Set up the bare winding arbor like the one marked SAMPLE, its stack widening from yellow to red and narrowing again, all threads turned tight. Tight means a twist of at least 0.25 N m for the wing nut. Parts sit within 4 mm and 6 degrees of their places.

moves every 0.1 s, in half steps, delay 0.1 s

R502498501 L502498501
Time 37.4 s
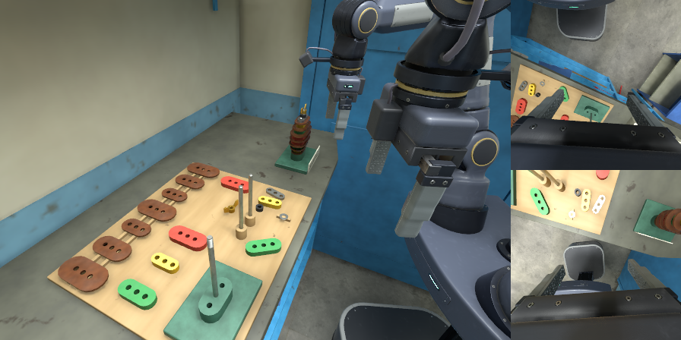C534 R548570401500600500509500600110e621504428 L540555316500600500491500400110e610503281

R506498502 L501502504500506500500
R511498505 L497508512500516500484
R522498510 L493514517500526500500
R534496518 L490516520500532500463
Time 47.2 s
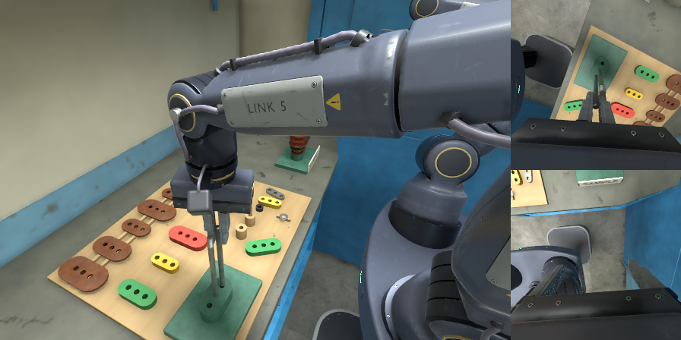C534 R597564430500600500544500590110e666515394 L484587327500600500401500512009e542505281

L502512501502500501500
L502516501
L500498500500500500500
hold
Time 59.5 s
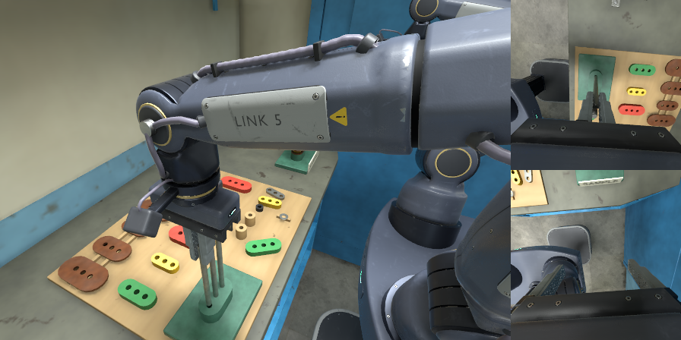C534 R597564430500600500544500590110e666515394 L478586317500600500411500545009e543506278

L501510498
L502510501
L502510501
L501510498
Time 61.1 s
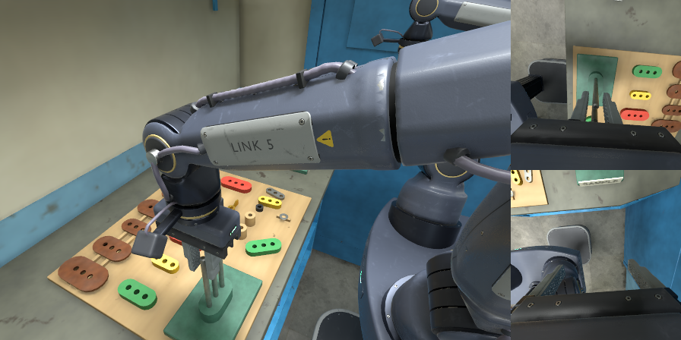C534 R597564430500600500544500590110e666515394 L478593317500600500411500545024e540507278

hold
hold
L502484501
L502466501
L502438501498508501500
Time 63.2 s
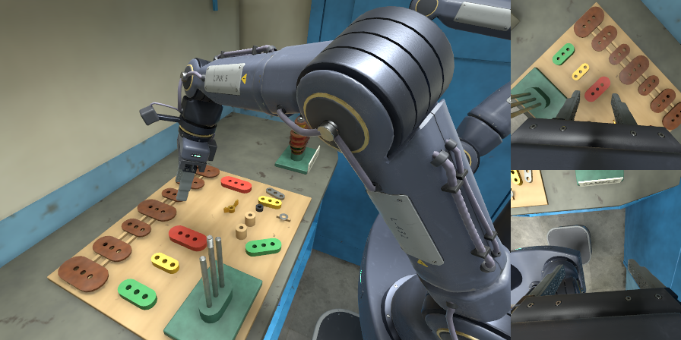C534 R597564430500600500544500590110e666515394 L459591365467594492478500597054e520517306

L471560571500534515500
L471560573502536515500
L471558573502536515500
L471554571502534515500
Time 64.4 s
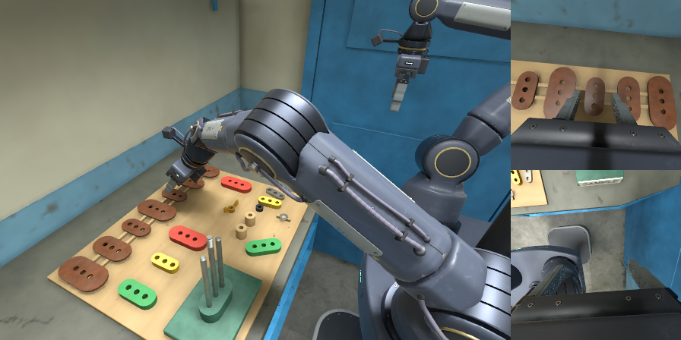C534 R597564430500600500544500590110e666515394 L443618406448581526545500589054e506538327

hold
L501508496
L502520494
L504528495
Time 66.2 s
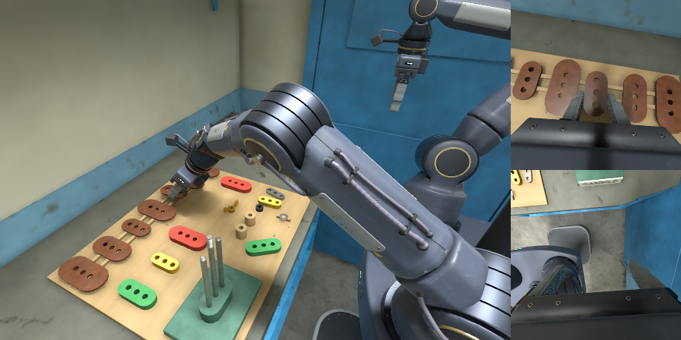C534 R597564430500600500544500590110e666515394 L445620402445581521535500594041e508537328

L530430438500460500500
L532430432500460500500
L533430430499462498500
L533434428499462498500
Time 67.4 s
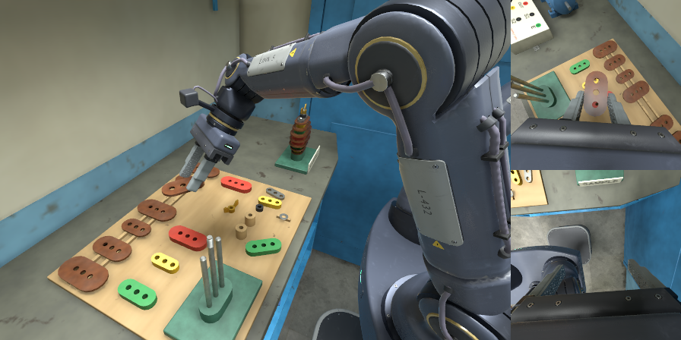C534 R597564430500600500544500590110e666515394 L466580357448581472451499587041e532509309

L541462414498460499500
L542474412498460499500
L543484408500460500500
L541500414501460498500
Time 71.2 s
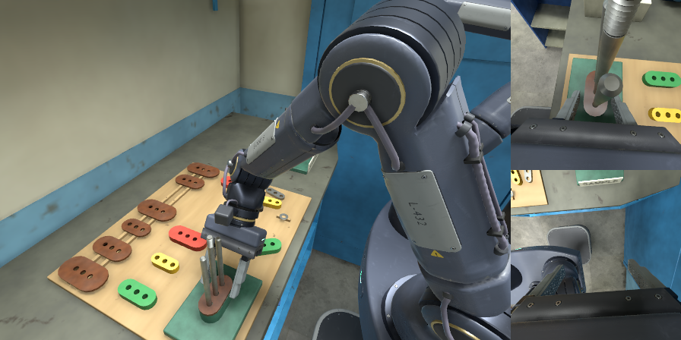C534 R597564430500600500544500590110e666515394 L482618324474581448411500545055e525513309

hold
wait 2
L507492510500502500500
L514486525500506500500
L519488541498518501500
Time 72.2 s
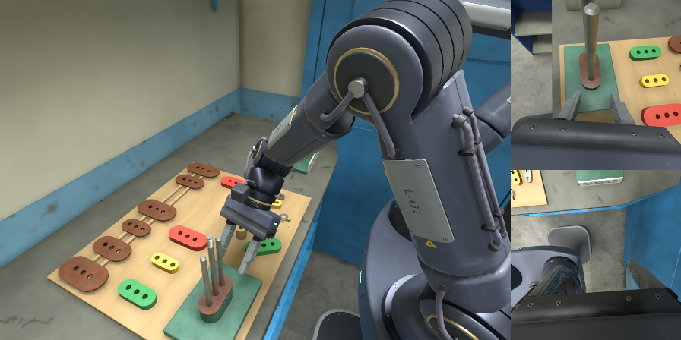C534 R597564430500600500544500590110e666515394 L488616338461580454423500564047e528512314

L526502562499536504495
L527502564499536504500
L527502564499536502496
L526502562499536502500
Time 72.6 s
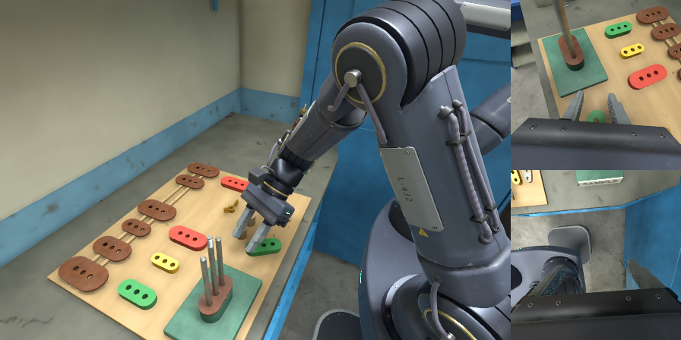C534 R597564430500600500544500590110e666515394 L493616352449578464443500582038e531512320

L525502563499538504500
L527502564499538504500
L527502564499536502500
L526504562499536502500
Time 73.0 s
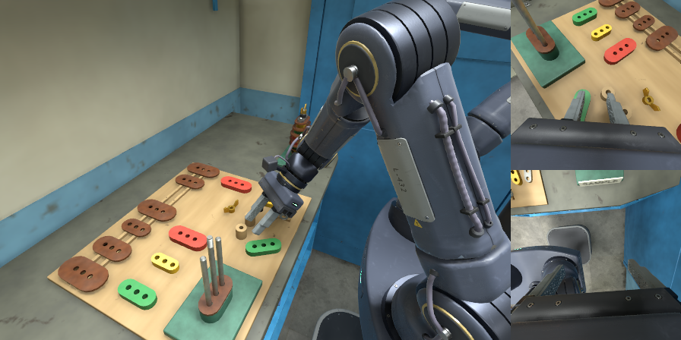C534 R597564430500600500544500590110e666515394 L499617366439576479468500595038e534513326

L524504561499536504500
L526504562501536504500
L527504564501536504500
L525504563501536502500
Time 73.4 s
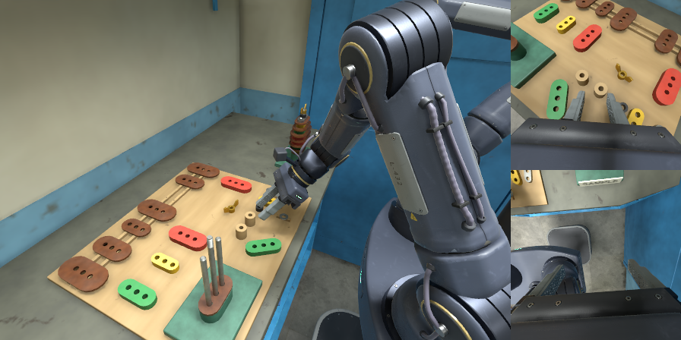C534 R597564430500600500544500590110e666515394 L504618380434575496494500600038e536514331

L526504562501536502500
L525504559501536502500
L525506559501536504500
L520506545501532502500
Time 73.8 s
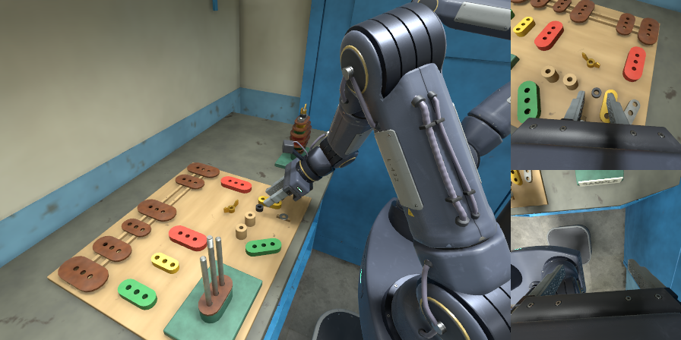C534 R597564430500600500544500590110e666515394 L509619393433573514520500598038e538516336

L514502531501526502500
L507500512502516501500
hold
hold
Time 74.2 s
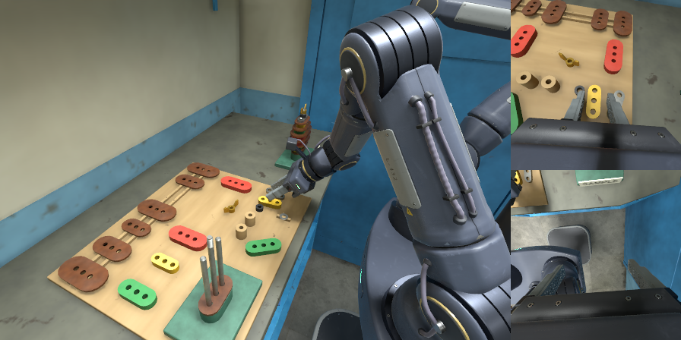C534 R597564430500600500544500590110e666515394 L512620400436572525536500593038e538516338

hold
hold
L499498498
hold
L499500498
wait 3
L499508496
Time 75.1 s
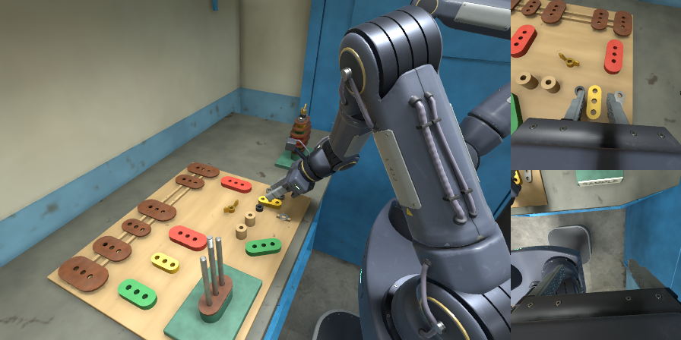C534 R597564430500600500544500590110e666515394 L511620399436572525536500593038e538516337

L499518496
L499526496
L501528496
L501524498
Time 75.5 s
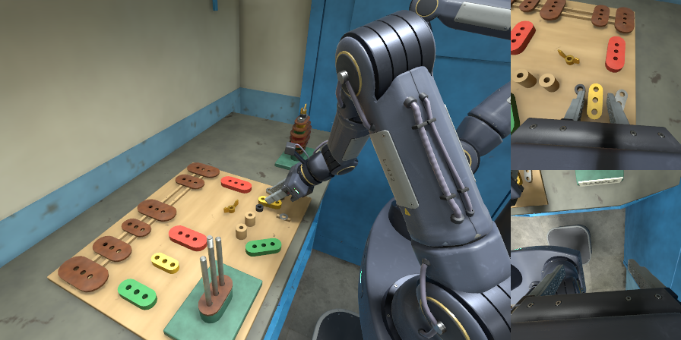C534 R597564430500600500544500590110e666515394 L511623399436572525536500593038e537518340

L501520498499500502479
L501512498
hold
hold
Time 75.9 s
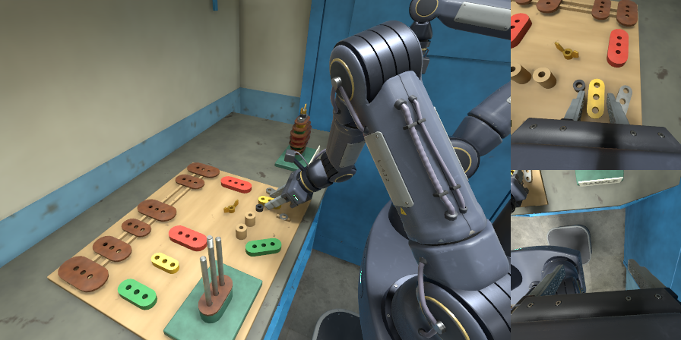C534 R597564430500600500544500590110e666515394 L511628399435572524536501593038e537521343

hold
hold
hold
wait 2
L501484498
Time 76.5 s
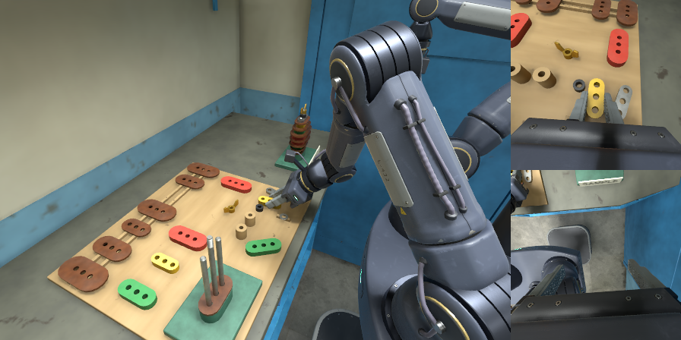C534 R597564430500600500544500590110e666515394 L511628399435572525536500593027e537521343

L499470496502498501500
L495456488502488499500
L492446477500478500500
L486438461498470499500
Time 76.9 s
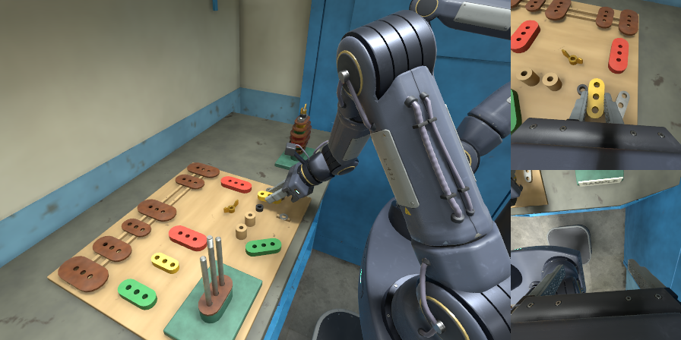C534 R597564430500600500544500590110e666515394 L510621398434572522530499595027e538517339

L480430446500464500500
L475428435500460500500
L474428430500460500500
L472430430500462500500
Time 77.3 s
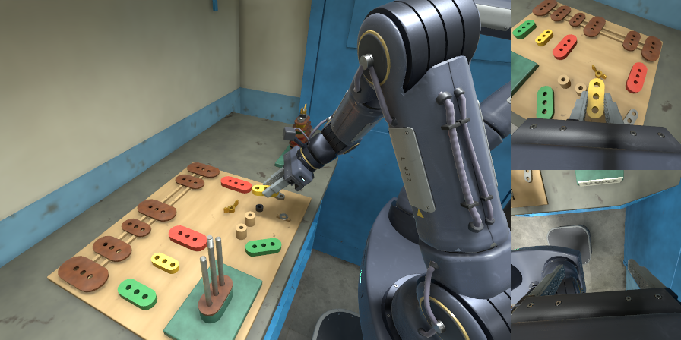C534 R597564430500600500544500590110e666515394 L506607386431572503504499600027e540511329

L472432430499462502500
L471434427498460499500
L471436427498460499500
L471440427500462500500
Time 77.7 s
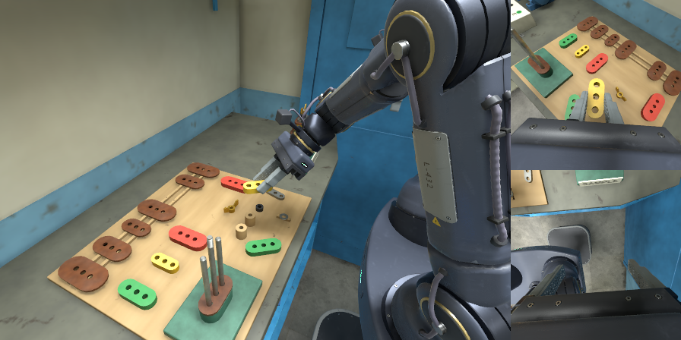C534 R597564430500600500544500590110e666515394 L500592371433572484476500597027e542506317

L470442423499462502500
L467444420499462502500
L469450420500462500500
L467456418500462500500
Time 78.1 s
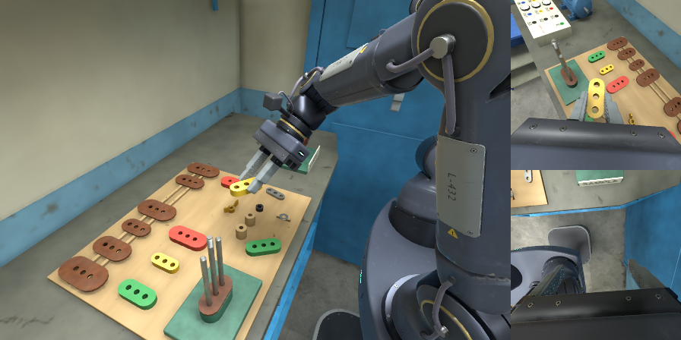C534 R597564430500600500544500590110e666515394 L494580355440572466450499587027e543504307

L466462415498462499500
L465470411498462501500
L466480409499462502500
L468498416500462500500
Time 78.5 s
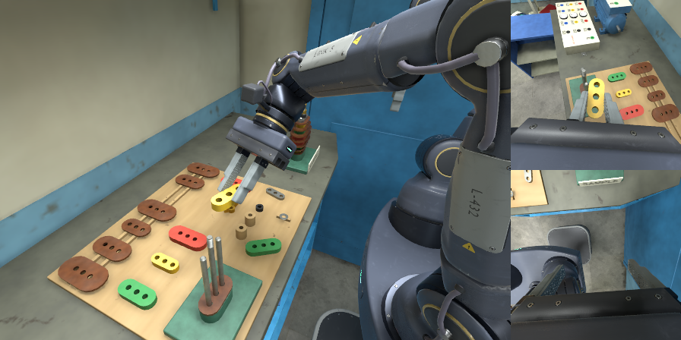C534 R597564430500600500544500590110e666515394 L487573337452572450428500570027e544503299

L470512423500462500500
L478518448500468500500
L489516468500472500500
L498508487
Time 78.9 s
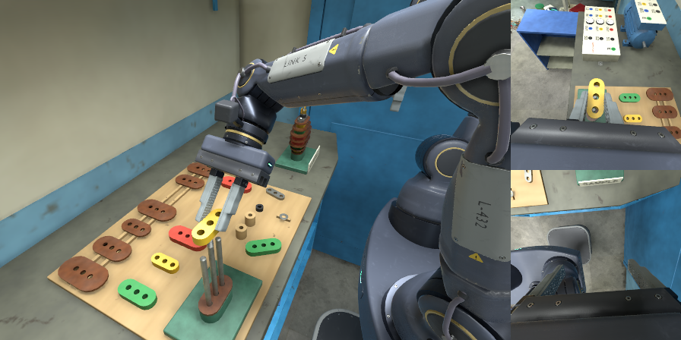C534 R597564430500600500544500590110e666515394 L481575323466572440413500549027e541504297

hold
L501498498499500502500
hold
hold
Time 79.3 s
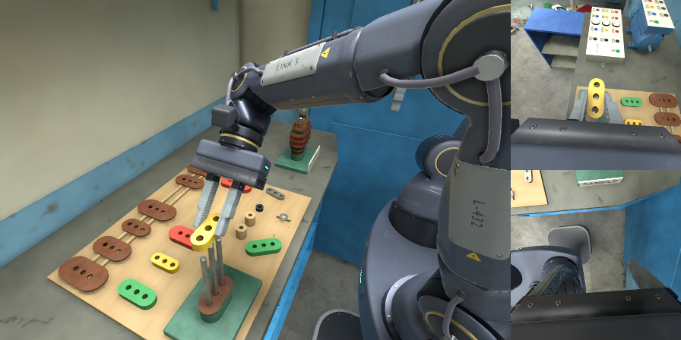C534 R597564430500600500544500590110e666515394 L481576322469572438411500545027e540504299

hold
hold
L502500501
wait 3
L502502499
L502506499
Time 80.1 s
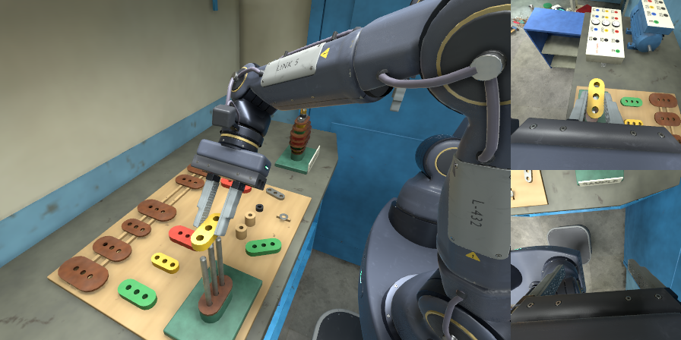C534 R597564430500600500544500590110e666515394 L481576322469572438411500545027e540504299

L502512499
L502514499
L502510499501500498500
hold
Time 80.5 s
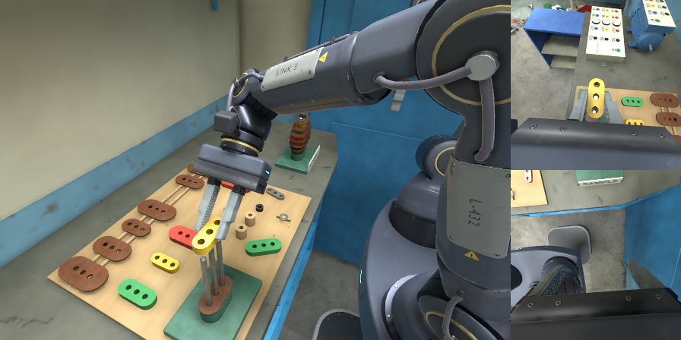C534 R597564430500600500544500590110e666515394 L481579322469572438411500545027e539504299

hold
hold
L500510500
L500522500
L502532501
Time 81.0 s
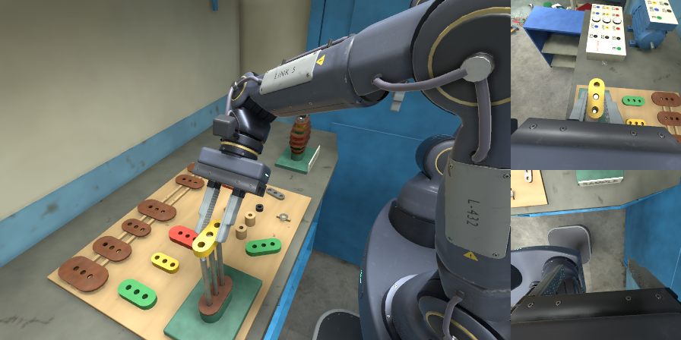C534 R597564430500600500544500590110e666515394 L481581322469572438411500545027e539505300

L502538499
L502556501
L502574501
L502586501
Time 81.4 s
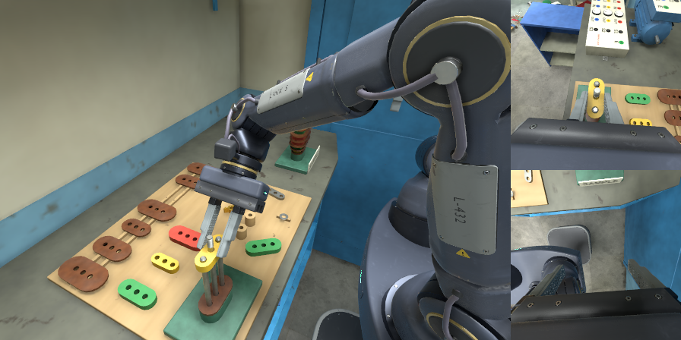C534 R597564430500600500544500590110e666515394 L481591322469572438411500545027e536506303

L502584501
L502584501
L502582501
L502560501
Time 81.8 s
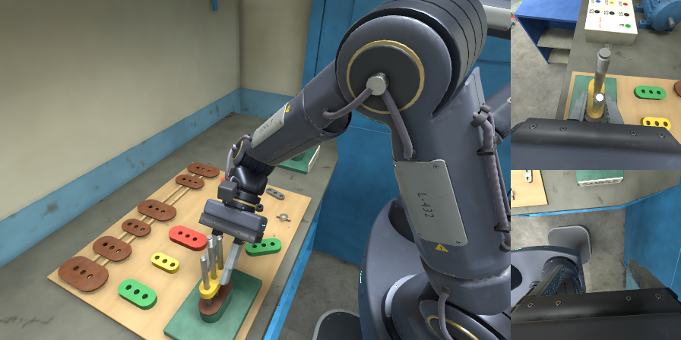C534 R597564430500600500544500590110e666515394 L481609322469572437411500545027e529511311

L502532501502500501514
L502514501
hold
L502502501
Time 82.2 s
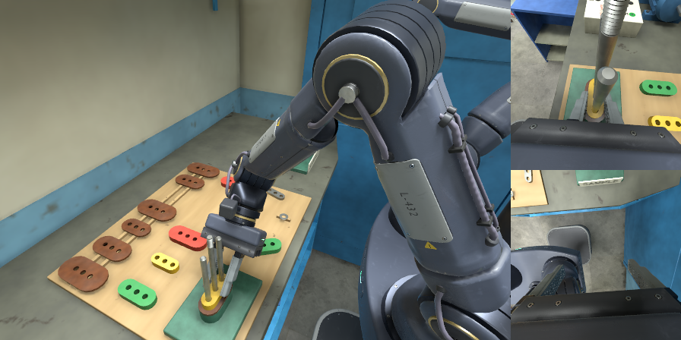C534 R597564430500600500544500590110e666515394 L481616322469572438411500545027e526514316

hold
hold
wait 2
L506488508
L513472520
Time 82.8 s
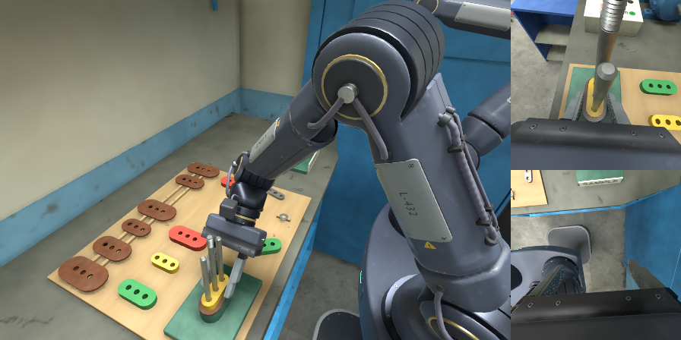C534 R597564430500600500544500590110e666515394 L481616323469572438411500545041e525514316

L518452540
L521438558
L514434568
L501438575
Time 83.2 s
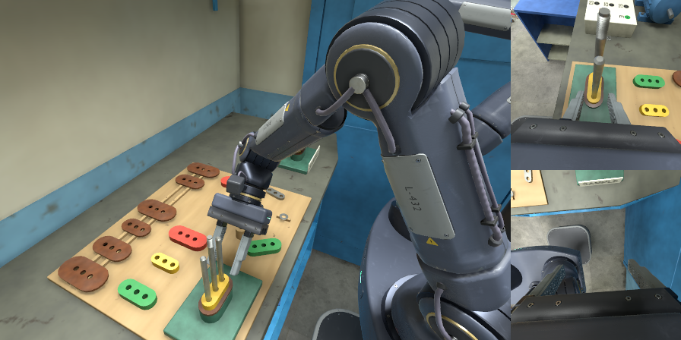C534 R597564430500600500544500590110e666515394 L484607331469572438411500545041e529512316

L476454576
L454470574
L442490558500504500500
L439506539500510500500
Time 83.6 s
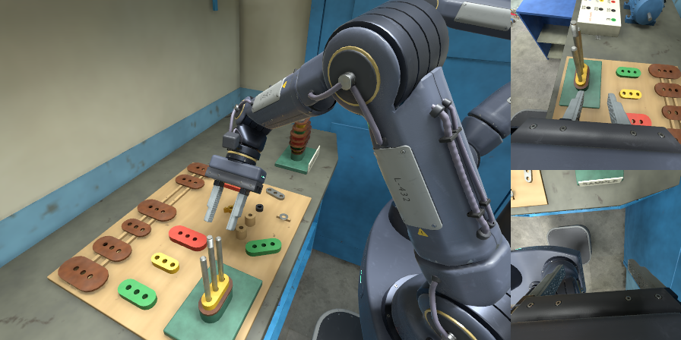C534 R597564430500600500544500590110e666515394 L480597348469572438411500545041e529515324

L444514521502522501500
L450516515504534499506
L455516512504538499500
L454518510502540499511
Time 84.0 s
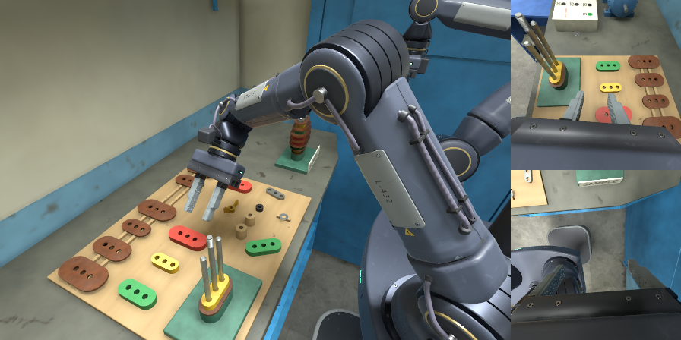C534 R597564430500600500544500590110e666515394 L468599354461573444418500557041e525519327

L454518508502540499500
L455518506502538499509
L457520504502538499500
L455520504503540497504
